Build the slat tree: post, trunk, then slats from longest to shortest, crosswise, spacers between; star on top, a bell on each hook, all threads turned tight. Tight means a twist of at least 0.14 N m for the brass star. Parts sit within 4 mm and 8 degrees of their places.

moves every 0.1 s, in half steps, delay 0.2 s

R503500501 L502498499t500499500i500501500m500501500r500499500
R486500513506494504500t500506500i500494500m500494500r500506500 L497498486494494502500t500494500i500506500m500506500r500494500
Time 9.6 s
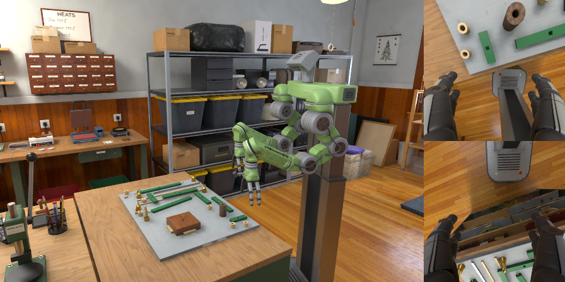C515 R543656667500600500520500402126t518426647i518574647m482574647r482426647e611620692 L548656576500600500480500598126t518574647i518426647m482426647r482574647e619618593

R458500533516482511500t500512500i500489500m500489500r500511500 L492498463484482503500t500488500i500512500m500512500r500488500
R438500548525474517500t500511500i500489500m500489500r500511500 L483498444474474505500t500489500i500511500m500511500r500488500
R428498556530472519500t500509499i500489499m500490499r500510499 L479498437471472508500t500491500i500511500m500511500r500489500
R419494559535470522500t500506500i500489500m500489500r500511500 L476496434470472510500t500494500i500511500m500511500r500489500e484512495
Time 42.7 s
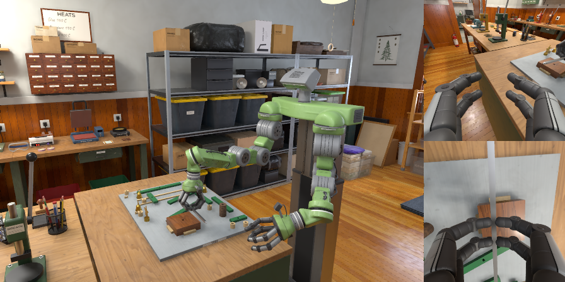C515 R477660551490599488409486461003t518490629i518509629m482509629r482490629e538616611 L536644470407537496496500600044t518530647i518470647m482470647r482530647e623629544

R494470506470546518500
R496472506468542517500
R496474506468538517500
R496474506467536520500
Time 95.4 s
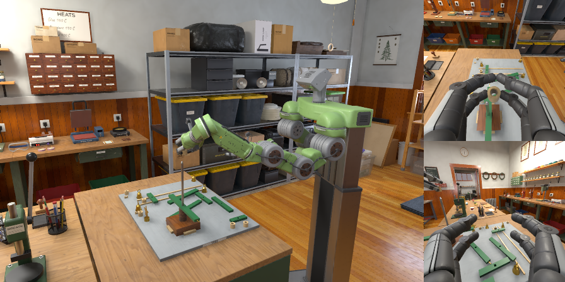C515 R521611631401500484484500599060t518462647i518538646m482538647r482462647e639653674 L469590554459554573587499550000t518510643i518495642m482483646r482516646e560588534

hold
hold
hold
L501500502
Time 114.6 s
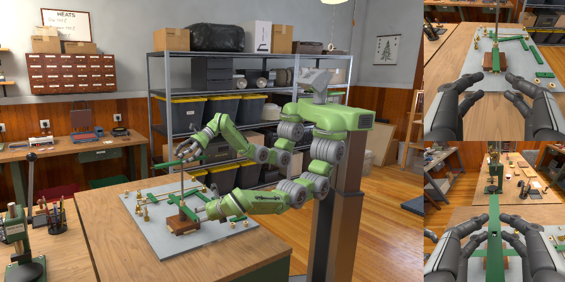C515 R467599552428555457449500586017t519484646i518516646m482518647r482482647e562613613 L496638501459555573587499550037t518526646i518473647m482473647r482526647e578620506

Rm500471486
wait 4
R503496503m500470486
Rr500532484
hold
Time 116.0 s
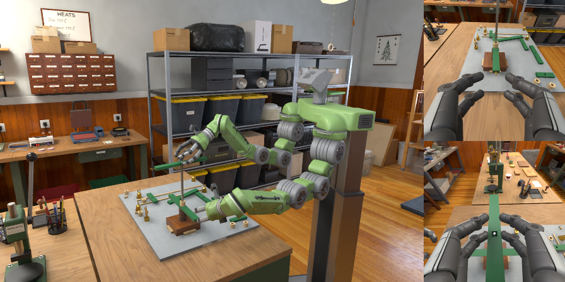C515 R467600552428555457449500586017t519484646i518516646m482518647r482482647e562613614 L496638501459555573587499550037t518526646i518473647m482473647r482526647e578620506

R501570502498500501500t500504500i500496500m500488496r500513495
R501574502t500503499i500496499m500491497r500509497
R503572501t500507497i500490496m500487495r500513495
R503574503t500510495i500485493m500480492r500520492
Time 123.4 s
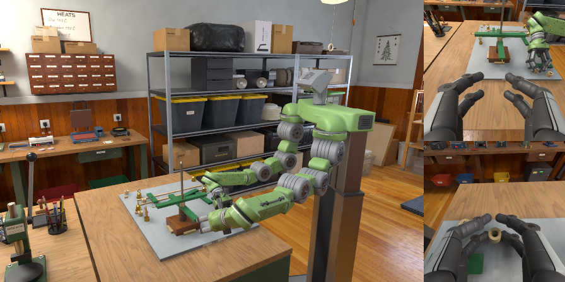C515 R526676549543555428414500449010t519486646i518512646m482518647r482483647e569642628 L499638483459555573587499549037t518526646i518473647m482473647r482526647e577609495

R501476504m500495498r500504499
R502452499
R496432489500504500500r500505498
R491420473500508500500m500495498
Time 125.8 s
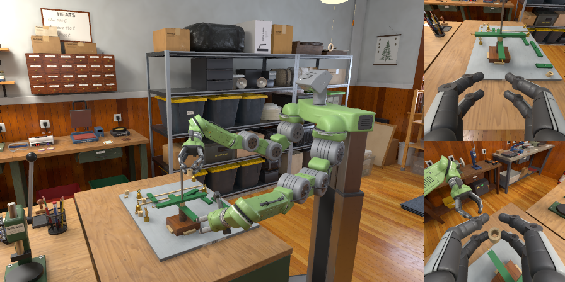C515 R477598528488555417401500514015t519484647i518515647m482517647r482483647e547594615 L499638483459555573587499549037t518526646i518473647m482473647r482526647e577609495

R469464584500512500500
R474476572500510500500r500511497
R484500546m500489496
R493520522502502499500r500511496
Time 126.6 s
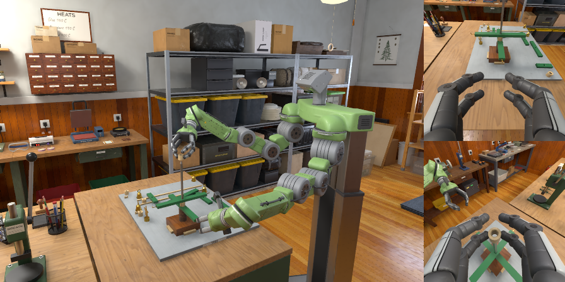C515 R467593551480555419403501525015t519484647i518515647m482517647r482483647e545593625 L499638483459555573587499549037t518526646i518473647m482473647r482526647e577609495

Rm500487495r500512495
R505500503498500501500
R506502500
R506506500
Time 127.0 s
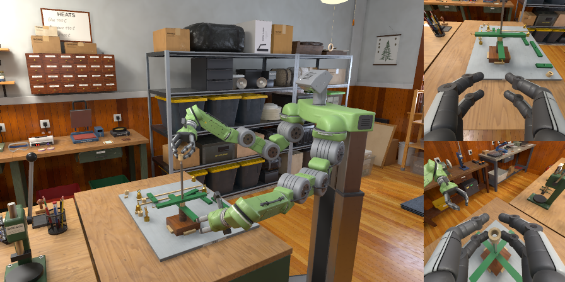C515 R467593551479555419403500525015t519484647i518515647m482517647r482484647e546593625 L499638483459555573587499549037t518526646i518473647m482473647r482526647e577609495

R504508501r500513495
R503508503m500486495
R503508503
R503510503
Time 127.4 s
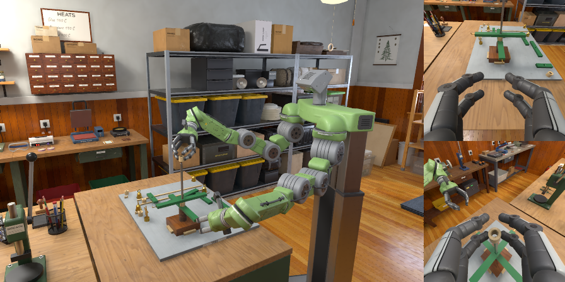C515 R468595551479555419403500525015t519484647i518515647m482517647r482483647e546595625 L499638483459555573587499549037t518526646i518473647m482473647r482526647e577609495

R503510503
R503508503
R501506504m500485495r500514495
R501504504
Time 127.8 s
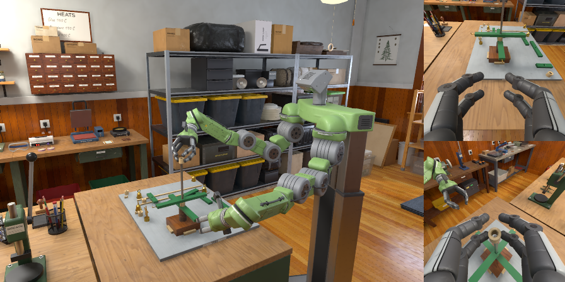C515 R468597551479555419403500525015t519484647i518515647m482517647r482483647e546597625 L499638483459555573587499549037t518526646i518473647m482473647r482526647e577609495

hold
Rm500485494
hold
R505502503
R503522503m500484494r500515495
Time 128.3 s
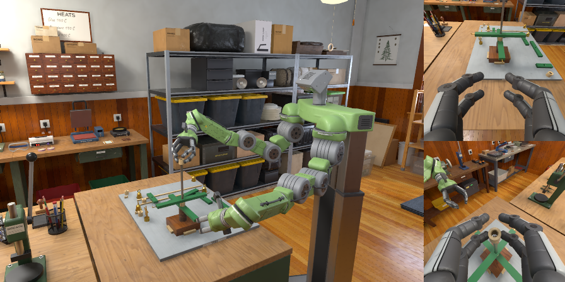C515 R467598551479555419403500525015t519484647i518515647m482517647r482483647e546597625 L499638483459555573587499549037t518526646i518473647m482473647r482526647e577609495

R503546503t500504500i500497500m500491497r500508498
R501566504t500504499i500496499m500493498r500506498
R501576504t500506497i500492497m500490496r500510496
R501580504t500508496i500488495m500485494r500516494
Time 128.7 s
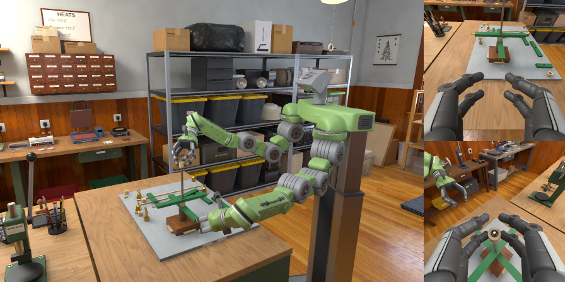C515 R467605551479555419403500525012t519486647i518514647m482516647r482483647e548603626 L499638483459555573587499549037t518526646i518473647m482473647r482526647e577609495

R504580505t500507496i500489495m500483493r500517493
R504582505t500505498
R501580504501500502500t500501500i500499499m500488495r500513495
R501572504t500496502i500505502m500494498r500506498
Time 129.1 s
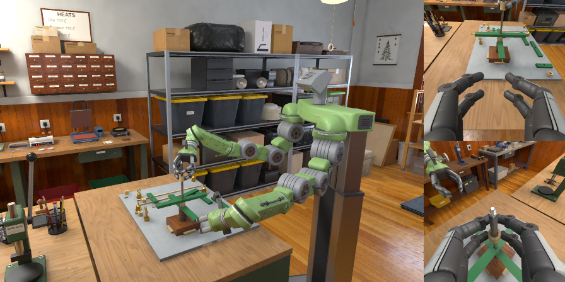C515 R467622551479555419403500525000t519493644i518505643m482516647r482483647e550614627 L499638483459555573587499549037t518526646i518473647m482473647r482526647e577609495

R503562503
R503546503t500499500i500501500m500491497r500508497
R503530503t500502499i500497499m500488496r500511496
R503514501t500498500i500501500m500493497r500507497
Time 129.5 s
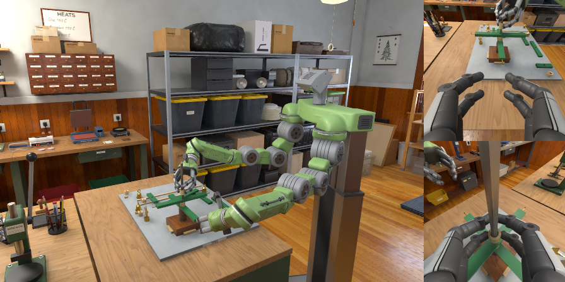C515 R467636551479555419403500525003t519490645i518509644m482517647r482483647e552620627 L499638483459555573587499549037t518526646i518473647m482473647r482526647e577609495

Rt500490501i500511502m500502499r500498499
Rt500485502i500517503m500508500r500492500
R501498504t500487501i500515502m500509500r500492500
Rr500493501
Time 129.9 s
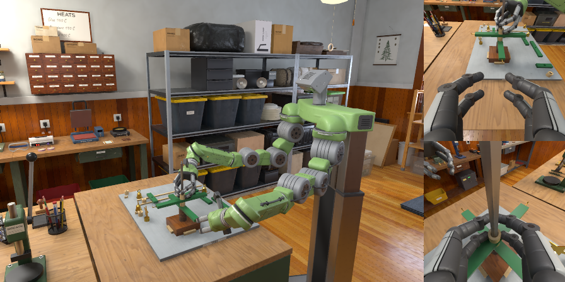C515 R467640551479555419403500525013t519484645i518513645m482518646r482482646e552622627 L499638483459555573587499549037t518526646i518473647m482473647r482526647e577609495

Rm500503500r500497500
hold
hold
hold
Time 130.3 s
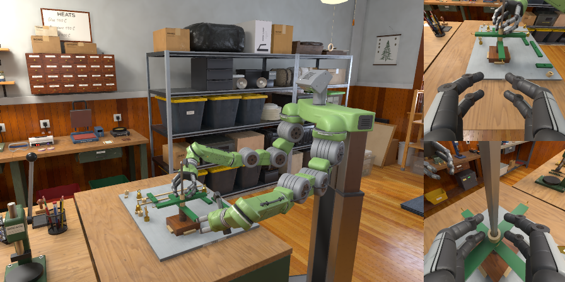C515 R467640551479555419403500525035t519474646i518525646m482526646r482474647e552622627 L499638483459555573587499549037t518526646i518473647m482473647r482526647e577609495

R508484516i500501500m500501500r500499500
R511468532
R513454546501502497500i500501500
R513452557
R508472567498504501500
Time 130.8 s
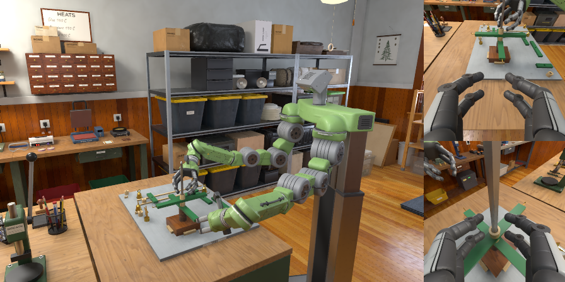C515 R469635557479555419403500526036t519474646i518526647m482526647r482474646e554621630 L499638483459555573587499549037t518526646i518473647m482473647r482526647e577609495

R502500573497510503500
R496526582497516505500
R492540589497518505500
R490546594497520505500
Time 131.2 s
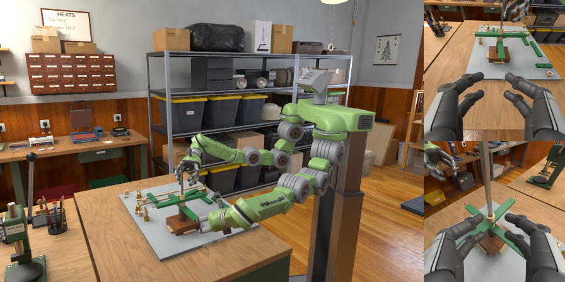C515 R469634572472554421406498533036t519474646i518526647m482527647r482474646e559625637 L499638483459554573587499549037t518526646i518473647m482473647r482526647e577609495

R490546594496520506500m500499500
R492546594496520506500
R492546594498520507500
R490546594498520507500
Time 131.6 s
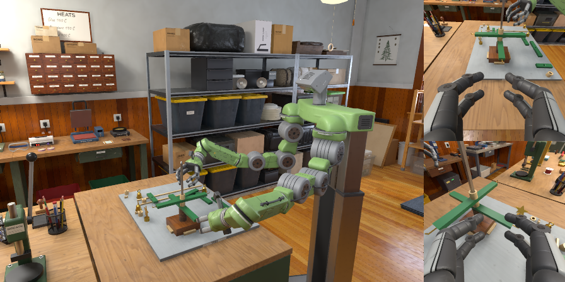C515 R466644592458550424412496546036t519474646i518526647m482526647r482474646e567635645 L499638483459554573587499549037t518526646i518473647m482473647r482526647e577608495

R489546592498520507500
R491546592498520507500
R491546592498520507500
R491546585498518507500
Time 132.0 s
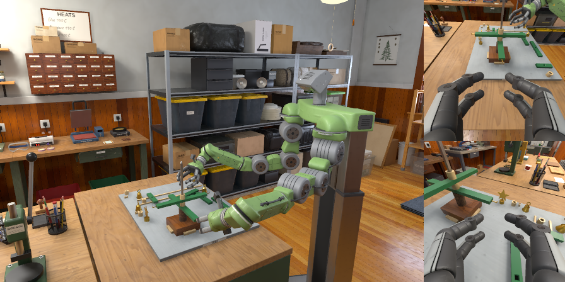C515 R464652609446547430419492557036t519474646i518526647m482526646r482474646e572640650 L499638483459554573587499549037t518526646i518473647m482473647r482526647e577608495

R491546575497516505500
R496542550499512503500
R499536523501506502500
R501522508
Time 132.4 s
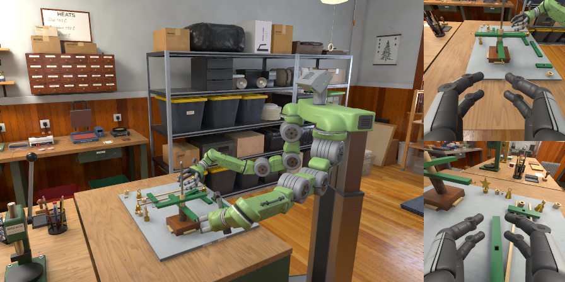C515 R461662626436544436426490567036t519474646i518526647m482526646r482474646e577646654 L499638483459555573587499549037t518526646i518473647m482473647r482526647e577608495

hold
hold
hold
hold
hold
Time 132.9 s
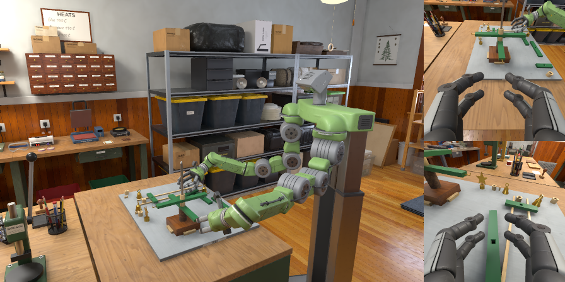C515 R461666628435544438428490568036t519474646i518526647m482526646r482474646e578648655 L499638483459555573587499549037t518526646i518473647m482473647r482526647e577609495

R502498499
hold
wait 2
R501514502497500499500
R499528503
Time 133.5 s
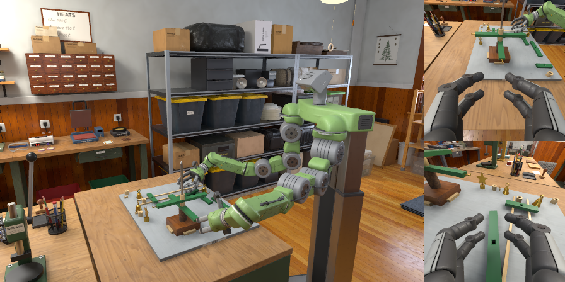C515 R461666627435544438428489568036t519474646i518526647m482526646r482474646e578648654 L499638483459555573587499549037t518526646i518473647m482473647r482526647e577609495

R499534503497500499500
R501532502
R503528503
R503522503
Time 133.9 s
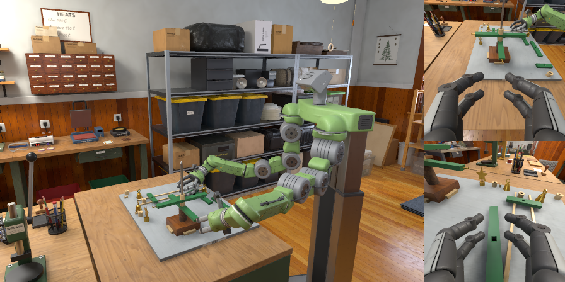C515 R461673627436543437427491568036t519474646i518526647m482526646r482474646e577649655 L499638483459555573587499549037t518526646i518473647m482473647r482526647e577609495

hold
R501502502
hold
R503500501t500505500i500495500m500495500r500505500
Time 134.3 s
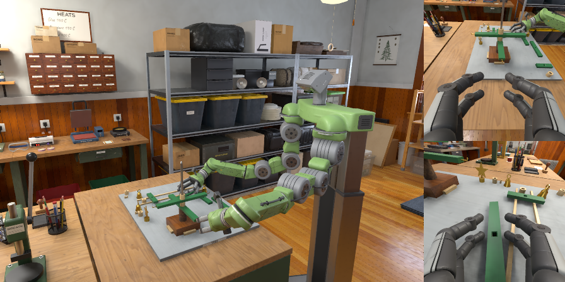C515 R461676628436543437427491568036t519474646i518526647m482526646r482474646e577650655 L499638483459555573587499549037t518526646i518473647m482473647r482526647e577609495

Rt500509500r500510500
Rt500504500i500495500m500495500r500505500
Rt500504500i500495500m500495500r500505500
Rt500503500i500495500m500495500r500503500
Rt500501500i500498499m500497499r500503499
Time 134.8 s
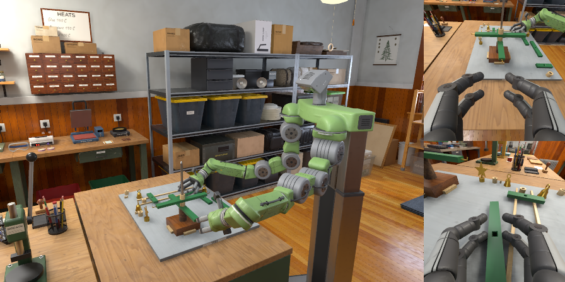C515 R461676628436543437427491568025t519481646i518521647m482521647r482480647e578650655 L499638483459555573587499549037t518526646i518473647m482473647r482526647e577609495

Rt500504498i500493497m500492496r500510496
Rt500508497i500487495m500485494r500517494
Rt500511495i500484493m500481492r500520492
Rt500508497i500489495
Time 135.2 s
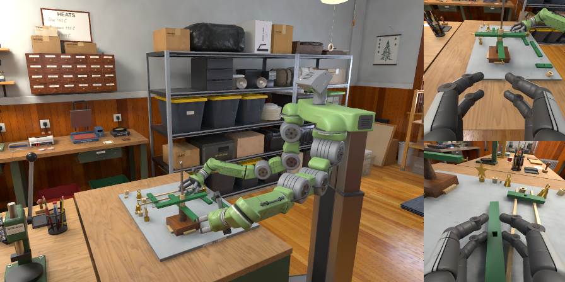C515 R461676628436543437427491568015t519484645i518515645m482519646r482481646e578650655 L499638483459555573587499549037t518526646i518473647m482473647r482526647e577609495

Rt500503499i500495498
Rt500499501i500501501m500485495r500515495
Rt500492503i500511505m500496499r500504499
Rt500492503i500511504m500497499r500503499
Rt500494503i500509504m500497501r500502500
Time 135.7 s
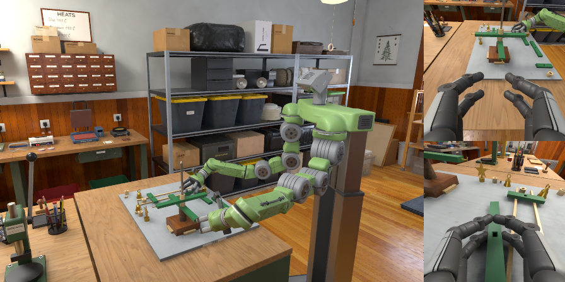C515 R461676628436543437427491568002t519489644i518507642m482519646r482482646e578650655 L499638483459555573587499549037t518526646i518473647m482473647r482526647e577609495

R503486501m500496500
R503462501m500495500r500503500
R505436496500496500500m500494500r500504500
R508414487498490501500r500505499
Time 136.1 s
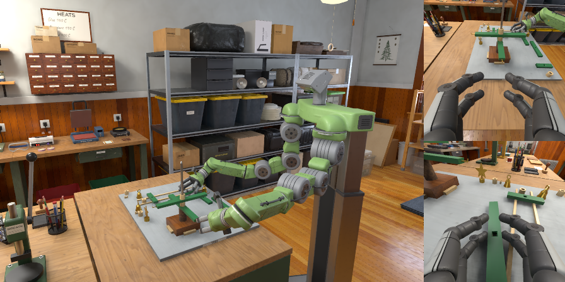C515 R461673628436543437427491568017t519483647i518516646m482519647r482480647e578649655 L499638483459555573587499549037t518526646i518473647m482473647r482526647e577609495

R515404476497482499500m500494499r500506499
R521400463497474497500m500493498r500507498
R525398456497468497500
R528400452497468497500m500493497r500508498
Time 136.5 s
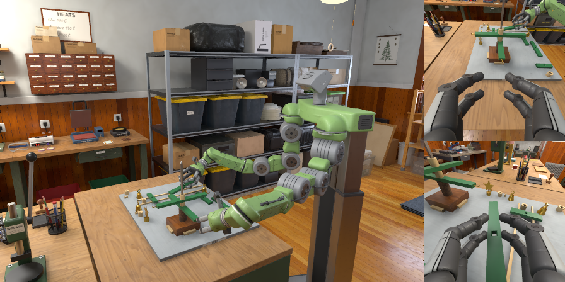C515 R463656623442543431421492561017t519483647i518516646m482519648r482480648e576645655 L499638483459555573587499549037t518526646i518473647m482473647r482526647e577609495

R528400452497468497500m500492497
R528398452497466497500m500492497r500509497
R528398452497466497500m500492497e446440495
R528400452497466497500r500510497e447438493 Le497502499
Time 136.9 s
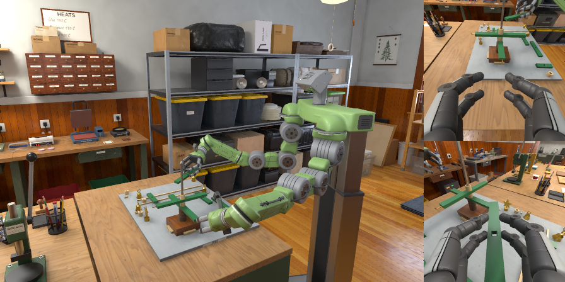C515 R470632611463542417408495539017t519483647i518516646m482518648r482481648e566631654 L499638483459555573587499549037t518526646i518473647m482473647r482526647e577609495

R528400452499466496500m500491496
R526400453499466496500r500510496
R526400453499468496500m500490496r500511496
R528400452498468494500
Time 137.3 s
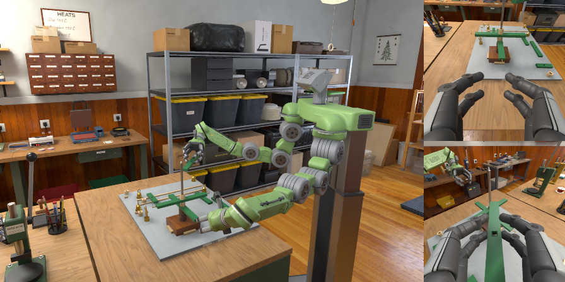C515 R476611600485542410401498516017t519483647i518516646m482519647r482481647e556617652 L499638483459555573587499549037t518526646i518473647m482473647r482526647e577609495

R528400452499470496500m500489496r500511496
R526404453497470497500r500512496e456422475 Le497502499
R524418460499474496500m500488496
R518440473499482498500e466456482
